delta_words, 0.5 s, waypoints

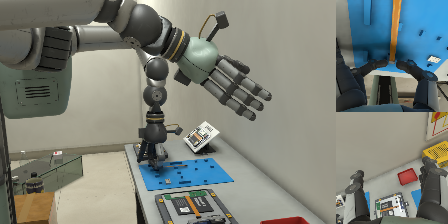R 149 110 767, 85 50 15, -2 33 -95, 126, tips 0 -75 145, 23 74 147, 0 74 147, -23 74 147. L -57 434 1239, -4 99 -12, 36 -10 -93, 16, tips 0 18 129, 23 -104 128, 0 -16 131, -23 -101 131. Base. Camera 1298, -1 20 98, 100 4 0

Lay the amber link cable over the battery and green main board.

L right 0 tipaway 0 close 16t500494500i500501501m500508500r500498498 B500500500
